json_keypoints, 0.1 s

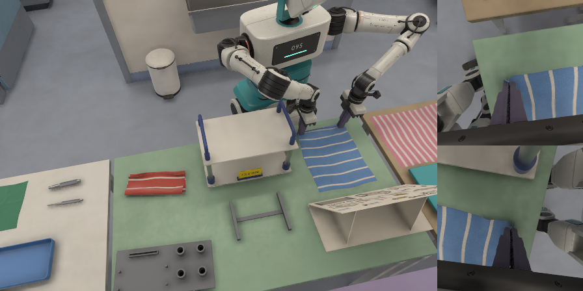R 278 17 14, 1 4 -100, -98 18 0, 3. L 318 206 15, -1 -11 -99, 98 -19 1, 2. Base. Camera 962 -616 1142, -55 18 -81, 37 93 -5
{"right": {"points": [277.3, 11.9, 133.8, 289.1, 14.7, 13.8, 266.8, 18.8, 13.9]}, "left": {"points": [319.5, 219.3, 134.0, 328.7, 204.4, 14.8, 307.2, 208.5, 14.7]}, "base": [0.0, 0.0, 0.000]}

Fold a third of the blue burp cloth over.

{"right": {"points": [281.5, 10.1, 136.3, 294.3, 12.3, 16.4, 270.7, 16.8, 16.4]}, "left": {"points": [322.6, 220.1, 137.0, 332.2, 205.1, 17.8, 308.5, 209.7, 17.7]}, "base": [-0.1, 0.0, 0.000]}
